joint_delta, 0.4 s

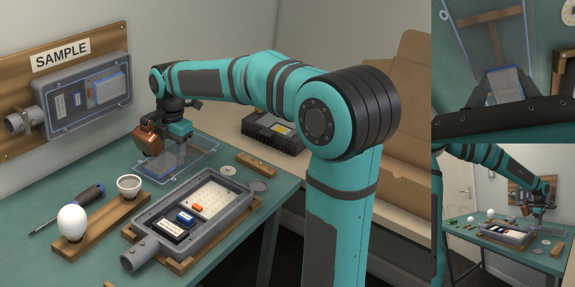R joints -4 3 110 0 67 -110, 665 40 30, 0 0 -100, -91 -41 0, 55. Camera -264 468 751, 71 -43 -55, -49 -87 5

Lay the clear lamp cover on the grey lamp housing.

R500490482500530528490
